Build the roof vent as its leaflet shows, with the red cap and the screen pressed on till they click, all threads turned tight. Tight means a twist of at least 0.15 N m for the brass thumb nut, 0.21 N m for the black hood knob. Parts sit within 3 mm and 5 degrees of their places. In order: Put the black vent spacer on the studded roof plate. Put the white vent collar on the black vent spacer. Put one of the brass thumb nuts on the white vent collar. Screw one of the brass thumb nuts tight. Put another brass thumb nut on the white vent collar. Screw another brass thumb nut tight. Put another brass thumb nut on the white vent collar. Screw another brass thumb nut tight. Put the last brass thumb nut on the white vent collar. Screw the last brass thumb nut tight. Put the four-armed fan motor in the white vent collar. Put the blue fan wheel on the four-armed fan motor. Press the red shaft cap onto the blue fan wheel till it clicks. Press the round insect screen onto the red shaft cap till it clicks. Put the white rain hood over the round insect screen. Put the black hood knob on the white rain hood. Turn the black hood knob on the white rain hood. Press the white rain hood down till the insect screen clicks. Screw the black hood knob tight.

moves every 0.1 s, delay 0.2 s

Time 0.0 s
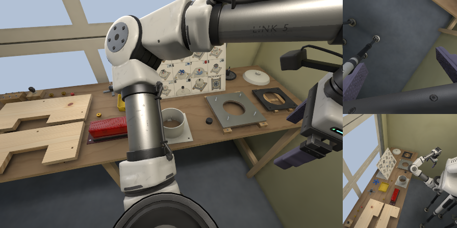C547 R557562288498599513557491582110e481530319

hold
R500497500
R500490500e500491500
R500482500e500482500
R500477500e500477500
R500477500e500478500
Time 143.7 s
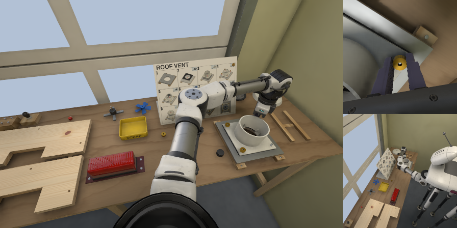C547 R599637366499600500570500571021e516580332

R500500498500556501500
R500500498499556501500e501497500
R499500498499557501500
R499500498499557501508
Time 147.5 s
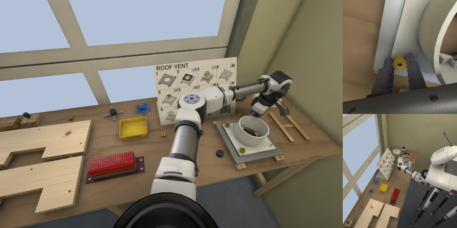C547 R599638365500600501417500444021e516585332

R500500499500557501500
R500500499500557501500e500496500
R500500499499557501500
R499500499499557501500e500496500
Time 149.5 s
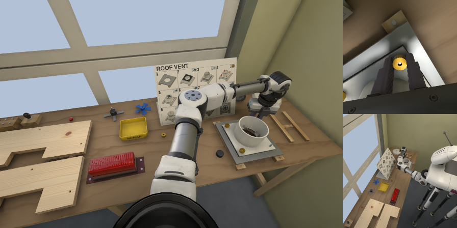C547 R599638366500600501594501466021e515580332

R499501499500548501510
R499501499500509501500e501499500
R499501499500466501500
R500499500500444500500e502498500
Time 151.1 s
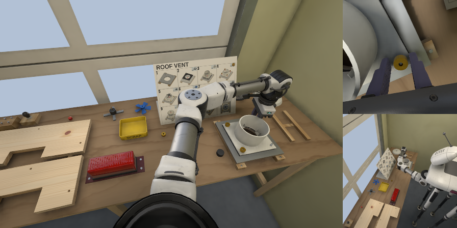C547 R599637365499600500483500599031e516581332

R500500500501439500500e500501500
R500501500501440500500
R500499500500440499500e500501501
R500499500500439499500
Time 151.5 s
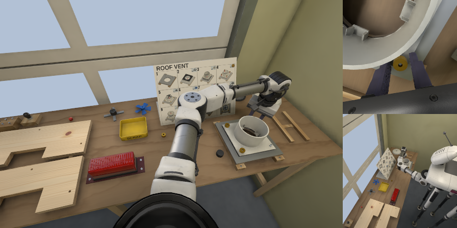C547 R599638365499600501413499549031e516583332

R500500500500439500500
R500501500500439500500e499502499
R500500500501439500484
R500500500501439499500e499503500
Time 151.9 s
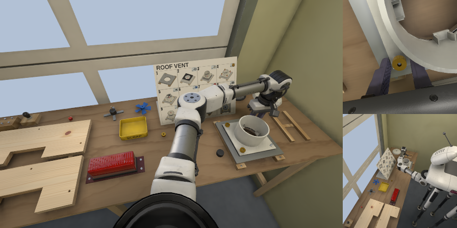C547 R599638365500600500407500463031e516584332

R501501499500443499500
R500500501500464500500
R499500500500486500500
R499500499500498500500
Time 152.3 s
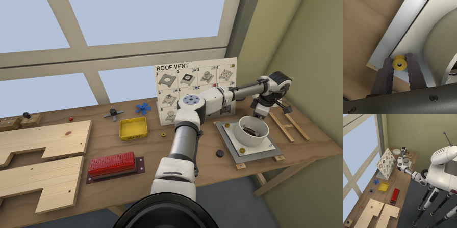C547 R599638365500600501457501410021e516586331

hold
R499500499500501500492
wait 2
R499500499500523501500e501495501
R499500499500546501500
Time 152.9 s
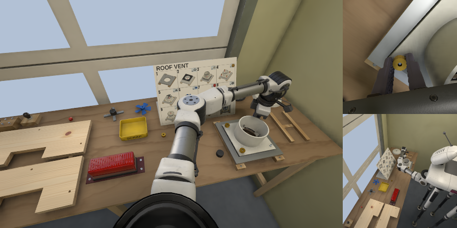C547 R599638366500600501459501409021e516586332

R499500499499556501500e498495500
R499500499499556501500
R499500499499557501500
R499500499500557501500e502496501
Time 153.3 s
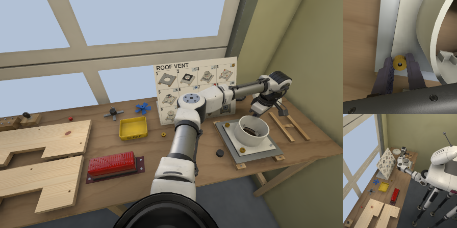C547 R599638365500600501409501458021e515584332

R499500499500557501500
R499500499500557501500
R500500499500557501500e501497500
R500500499500557501500
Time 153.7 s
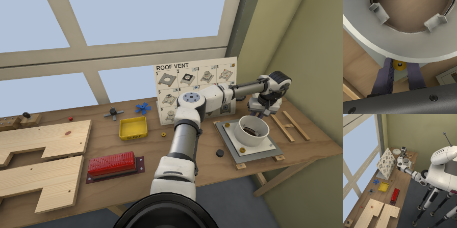C547 R599638365501600501407500538021e515583332

R500500499500557502500e503494500
R500500499500556502500
R500500499500556501500
R500500499500557501500e501496500
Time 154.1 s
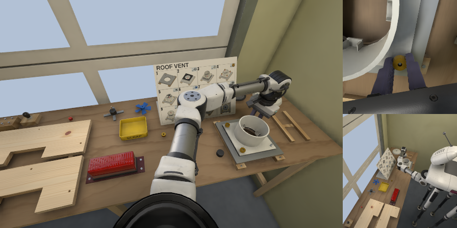C547 R599637366500600500464500593021e516581332

R500500499500557501500
R500500499500557501500
R500500499500556501500e501499500
R500500499499556501500
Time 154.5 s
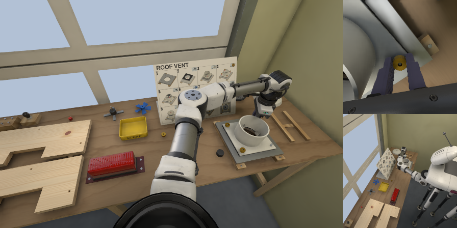C547 R599638366499600501544500590021e516581332

R500500499499557501500e501495500
R500500499499557501500
R500500499499556501500
R500500499499556501509e499498499
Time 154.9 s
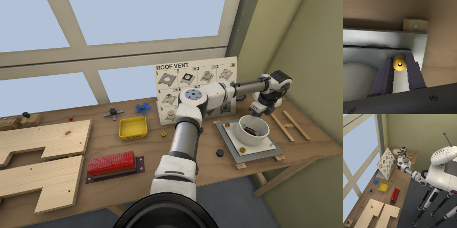C547 R599637366499600501596500529021e516579332

R499500499500556501500
R499500499500549501510
R499500499500511501500e500498500
R500500499500471500500
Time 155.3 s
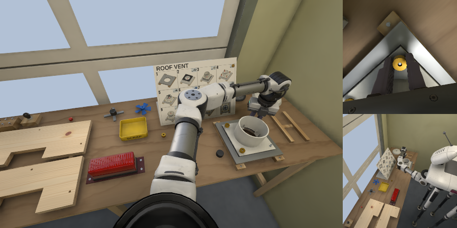C547 R599639366500600501588501453028e515581332

R500500500500451500500
R500500500500446500500e500501499
R500500501500446500500
R500500500500446500500e501498500
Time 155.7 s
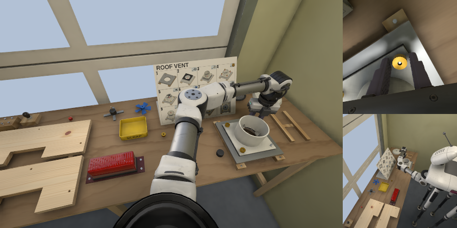C547 R599638365499600501600501508031e516581332

R500501499500446500500
R500499500501447500500
R500499500500447499500
R500500500500446499500e499502500
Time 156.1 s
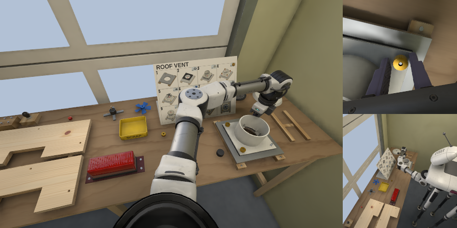C547 R599637365499600500565500576031e516580332

R500500500500446500500
R500501500500446500500e501500500
R500501500500447500500
R500500500501447500484e499499500
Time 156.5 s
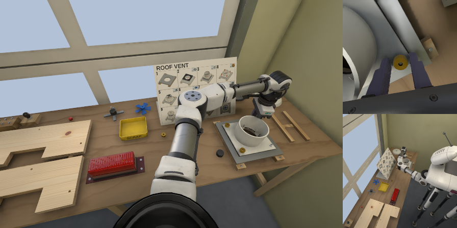C547 R599638365499600500491500600031e516582332

R500500500500446500500
R500500500500450499500
R500500500500468500500
R500500500500488500500
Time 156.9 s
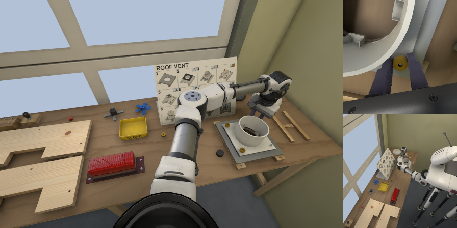C547 R599638365500600500425500566021e515583332

hold
R500500500500500500492
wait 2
R500500500500522500500e499497500
R500500500500544500500
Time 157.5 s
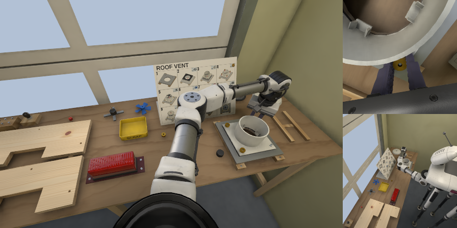C547 R599638365500600500418500557021e515583332

R500500500500553500500
R500501500500553501500e501497500
R500501499500554501500
R500501499500554501500e500496500
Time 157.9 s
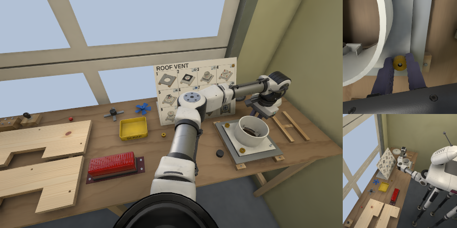C547 R599638365500600500474500597021e515582332

R500501499500554500500
R500501499500554500500
R500501499500554501500e501498500
R500501498500552501500
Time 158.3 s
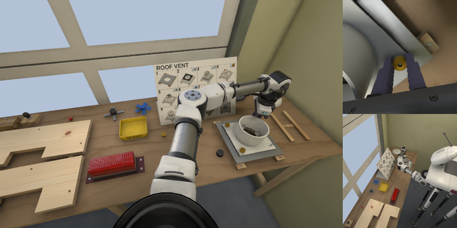C547 R599638366500600501550500587021e515581332

R500500500500480499500
hold
hold
hold
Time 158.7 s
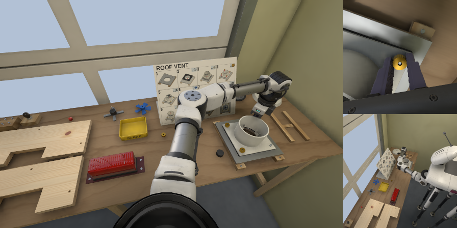C547 R599638366500600501556499583021e515582332

hold
R499500500500503501500
R499500500500507501510
hold
hold
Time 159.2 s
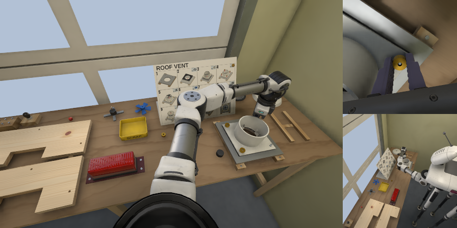C547 R599638366500600501554500584021e515582332

hold
hold
hold
hold
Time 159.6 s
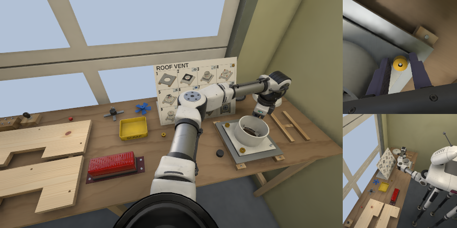C547 R599638366499600501557500582031e515582332

hold
R500480500
R500460500e500477501
R497445500500502500500e497469500
R490444499500504500514e493471501
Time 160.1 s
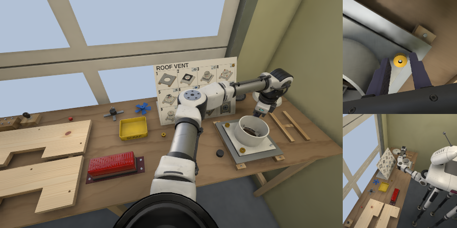C547 R599630366500600501557500582031e515578332

R470466496500508500500e469485504
R449493493499512500500e446500506
R437511492499514500500e435510504
R436515490499515500500e434512499
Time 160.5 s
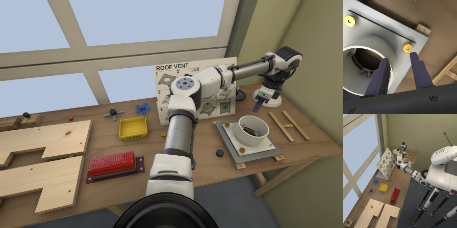C547 R587615364500600501566499575045e503570334

R436517489499516500500e436514494
R437518490499516500500e437514489
R436518491499516500500
R436518490499516500500
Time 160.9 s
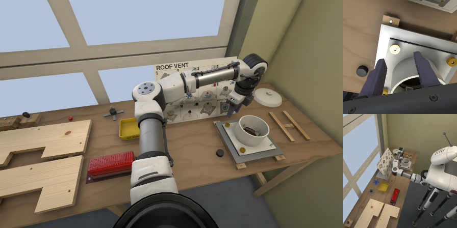C547 R560621360500600501581499559045e475575331

R437517490499516500500e443513475
R438517491499516500500e445508471
R437516491500516501500
R437517490500516501500
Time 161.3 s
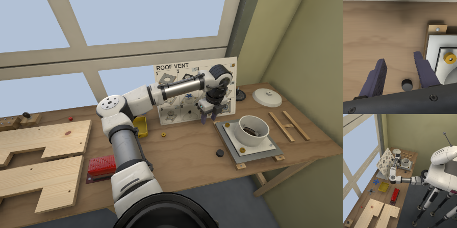C547 R533629356501600500592499538045e451581321

R437516491500515500500
R438516491499513500500e457508457
R442515492499511500500e463504458
R449513493500509501500
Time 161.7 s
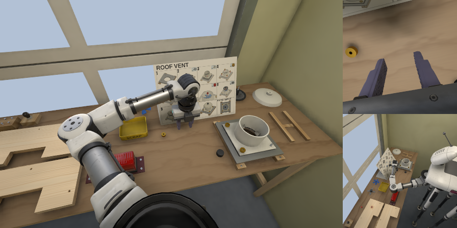C547 R507636352501600500598499518045e431586304

R463509494500505501500
R479505496500502500500
R492503499
hold
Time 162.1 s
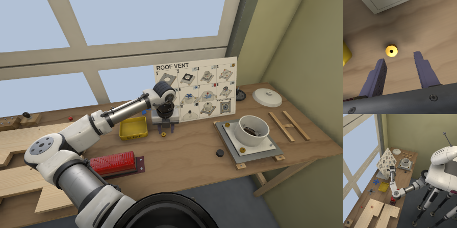C547 R490640349501600500600499509045e421588291

hold
R500500500
R499501501
R497508504
R496516506
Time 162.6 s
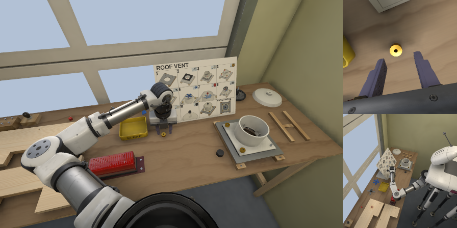C547 R490640349501600500600499509045e421588291

R497518505
R499516503
R500509501
R500503500
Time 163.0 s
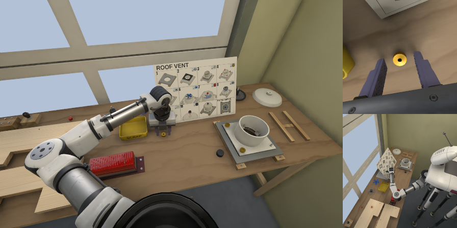C547 R488647351501600500600499509045e422591291

hold
R500500500500500500469
hold
hold
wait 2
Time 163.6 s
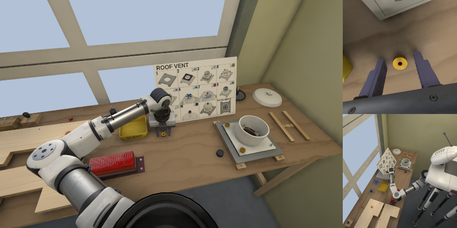C547 R488648351501600500600499509044e422592290

hold
hold
hold
R505481499502494499500
R512463499504486497490e498486501
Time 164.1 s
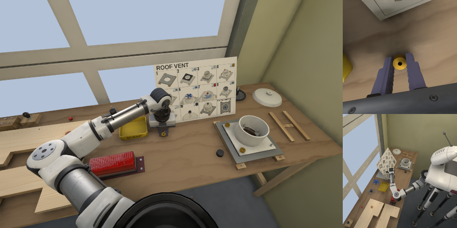C547 R488648351501600500600499509021e422592290

R526458498507475494500
R539463496509467492500
R546467496510463489500
R546470496509462487500
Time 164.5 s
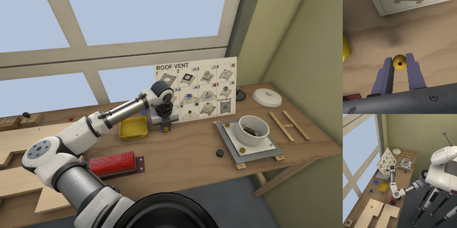C547 R496634351505599509594492534021e422588293

R545472496508462485500e512502517
R544473496507463483500e515500519
R544474496506464481500
R544475495505464480500
